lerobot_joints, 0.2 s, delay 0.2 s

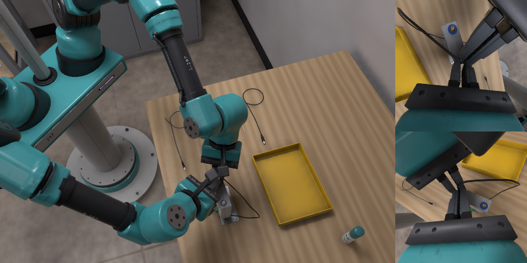R joints 1 53 84 -131 -49 58, 756 -41 147, 8 82 -57, 99 -10 0, 2. L joints -18 53 76 5 38 -55, 749 -3 131, 19 -44 -88, -92 -38 0, 7. Camera 931 -278 939, -33 38 -87, 81 58 -6
{"right_j1.pos": 1.3, "right_j2.pos": 53.2, "right_j3.pos": 84.2, "right_j4.pos": -131.1, "right_j5.pos": -49.5, "right_j6.pos": 58.4, "right_grip.pos": 2, "left_j1.pos": -18.1, "left_j2.pos": 53.3, "left_j3.pos": 76.3, "left_j4.pos": 4.6, "left_j5.pos": 38.3, "left_j6.pos": -54.6, "left_grip.pos": 8}

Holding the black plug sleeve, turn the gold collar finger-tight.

{"right_j1.pos": 1.3, "right_j2.pos": 53.2, "right_j3.pos": 84.3, "right_j4.pos": -131.1, "right_j5.pos": -49.4, "right_j6.pos": 58.4, "right_grip.pos": 0, "left_j1.pos": -16.2, "left_j2.pos": 62.2, "left_j3.pos": 55.0, "left_j4.pos": 9.8, "left_j5.pos": 67.7, "left_j6.pos": -91.3, "left_grip.pos": 0}
